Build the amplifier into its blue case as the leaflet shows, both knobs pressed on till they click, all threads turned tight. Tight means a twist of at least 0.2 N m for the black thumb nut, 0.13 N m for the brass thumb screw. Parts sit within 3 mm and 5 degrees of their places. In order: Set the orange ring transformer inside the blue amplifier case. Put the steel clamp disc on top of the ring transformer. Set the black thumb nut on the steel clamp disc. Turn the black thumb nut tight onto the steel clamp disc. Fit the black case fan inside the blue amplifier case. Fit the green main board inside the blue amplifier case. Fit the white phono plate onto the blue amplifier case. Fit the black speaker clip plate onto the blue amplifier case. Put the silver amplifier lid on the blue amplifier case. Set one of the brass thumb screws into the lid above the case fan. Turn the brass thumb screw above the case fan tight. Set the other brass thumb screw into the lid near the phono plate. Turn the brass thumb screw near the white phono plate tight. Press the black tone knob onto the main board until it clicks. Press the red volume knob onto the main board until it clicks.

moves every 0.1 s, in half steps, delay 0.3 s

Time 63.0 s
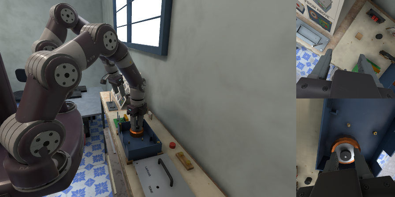C522 R490607413501600501436501423037e463501369 L459586471521595522571501430061e411482423

R542464385514462467506 L574548415499532497500
R540466378502464471500 L571554417497530501500
R541470375492468474506 L567558422497528503503
R540472372484472480500 L551558437496522505500
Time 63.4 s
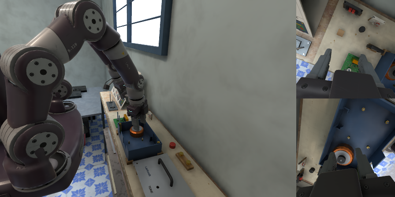C522 R496598400514597518452522415045e458490352 L472591458526595519557501418064e417484422

R541474370480474485500e481480451 L535550455499514504500
R539476368476474490500e492478461 L517530476499508502500e527516496
R537480367473476493500 L506510489
R536482366472478497500
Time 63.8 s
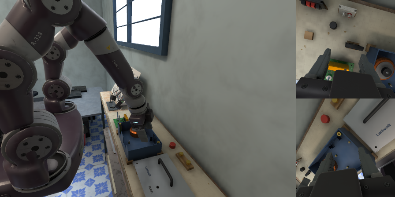C522 R505591375527594521479527406057e451484335 L485603443526596513541501409067e432490422

R537486369473478497503
R532496390478482497500
R522504417482486498500
R512504453
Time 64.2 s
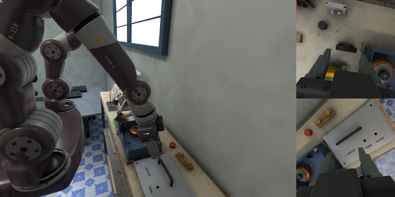C522 R513587348529595511498512401057e450481327 L487607440526596512537501407067e436493422

hold
R499498496498500499500
hold
hold
